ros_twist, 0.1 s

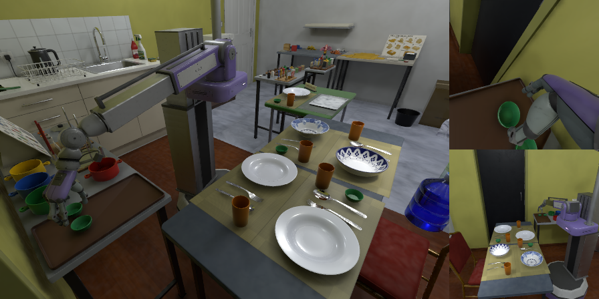R -18 -847 84, 0 0 -100, 29 -96 0, 76, tips 15 2 122, 24 93 122, 6 93 123, -8 31 78, -18 32 70. Base. Camera 647 -1054 609, -41 74 -53, 89 46 -3

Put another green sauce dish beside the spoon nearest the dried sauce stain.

twist: {linear: {x: 0.001, y: 0.001, z: -0.051}, angular: {x: 0.00, y: 0.00, z: 0.00}}
gripper: {position: 0.076}
thumb: {thumb_x: 0.000, thumb_y: 0.000, thumb_z: 0.000}
index: {index_x: 0.000, index_y: 0.000, index_z: 0.000}
middle: {middle_x: 0.000, middle_y: 0.000, middle_z: 0.000}
ring: {ring_x: 0.000, ring_y: 0.000, ring_z: 0.000}
little: {little_x: 0.000, little_y: 0.000, little_z: 0.000}
cmd_vel: {linear: {x: 0.000, y: 0.000}, angular: {z: 0.00}}
